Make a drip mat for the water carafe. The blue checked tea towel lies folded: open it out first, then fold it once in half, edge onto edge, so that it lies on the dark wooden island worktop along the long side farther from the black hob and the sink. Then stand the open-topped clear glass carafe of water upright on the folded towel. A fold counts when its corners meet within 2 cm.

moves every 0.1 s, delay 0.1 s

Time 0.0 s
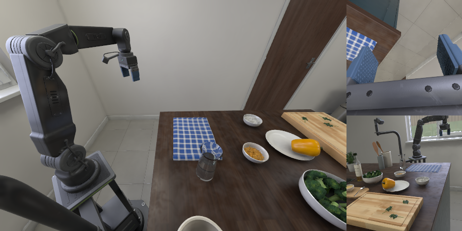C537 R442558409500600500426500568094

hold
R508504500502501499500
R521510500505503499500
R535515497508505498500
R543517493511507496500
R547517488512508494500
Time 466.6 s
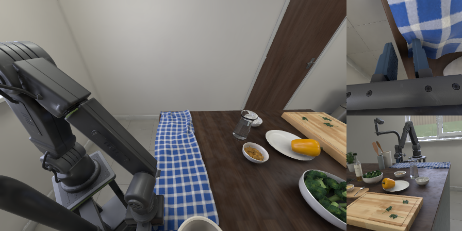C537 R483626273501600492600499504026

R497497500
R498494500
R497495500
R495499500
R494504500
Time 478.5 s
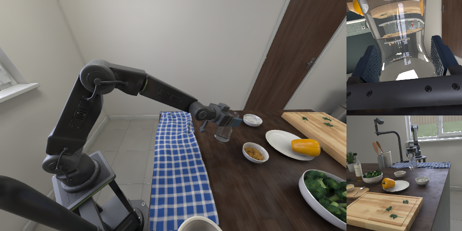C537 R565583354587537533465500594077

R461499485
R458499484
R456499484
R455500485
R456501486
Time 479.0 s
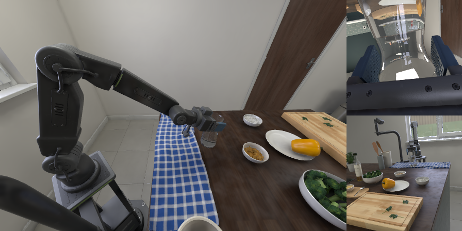C537 R543583346587538533465500594077

R455503487
R456505488500499500500
R458506490
R465509492500499500500
R475514494
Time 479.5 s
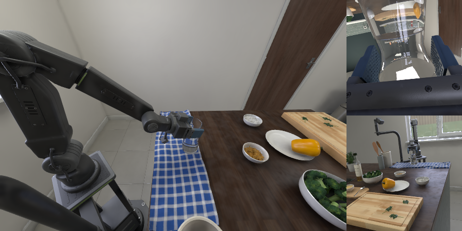C537 R521586339587538533464500593077

R486517497
R494515499
R498510500
hold
hold
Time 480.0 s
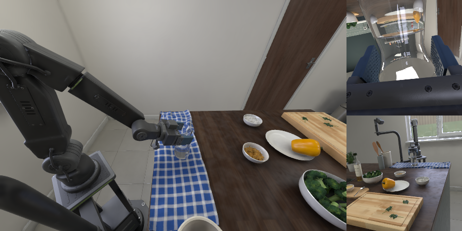C537 R515593338586537534464500593077

R500499500
hold
hold
R500500500
R500502500
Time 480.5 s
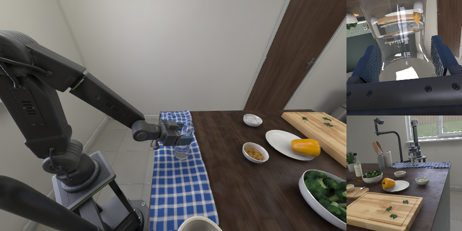C537 R515593338586538534464500593077

hold
hold
R500499500
hold
hold
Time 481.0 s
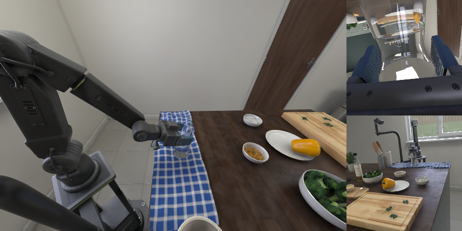C537 R516593338586538534464500593077

hold
R500500500500500500518
hold
hold
hold
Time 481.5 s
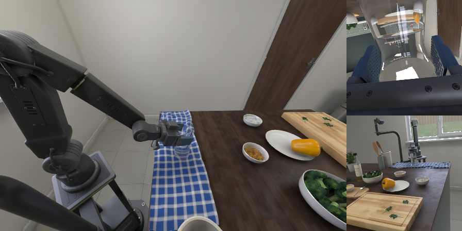C537 R516593338586537534464500593083

hold
hold
hold
R497496499
R494489497
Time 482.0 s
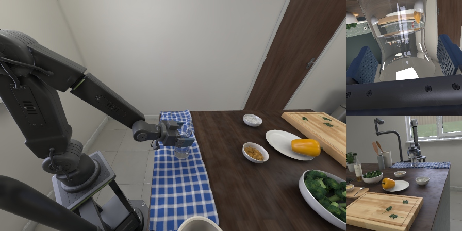C537 R515593338586538534464500593094

R490477496
R487466495
R486456495
R486450495
R487451495
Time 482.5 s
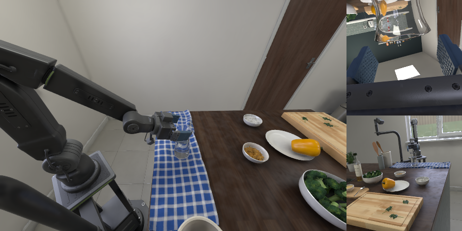C537 R510577336586538534464500593094

R488456495
R492466496
R495477497
R497488499
R499495500
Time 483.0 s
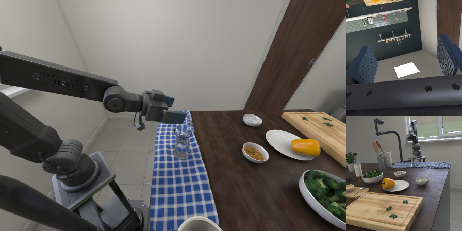C537 R505559333586538533464500593094

hold
hold
hold
hold
hold
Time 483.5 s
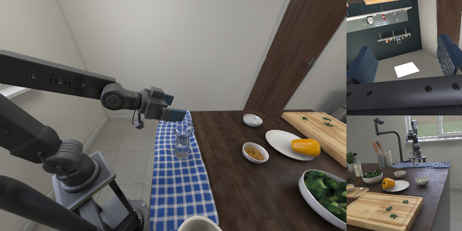C537 R505558334586538534464500593094

hold
hold
hold
hold
hold
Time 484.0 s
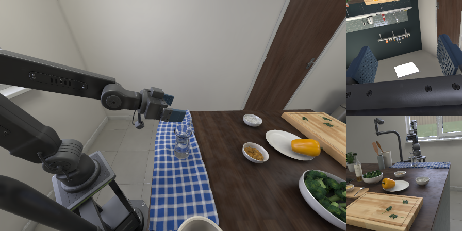C537 R505558334586538534464500593094

done
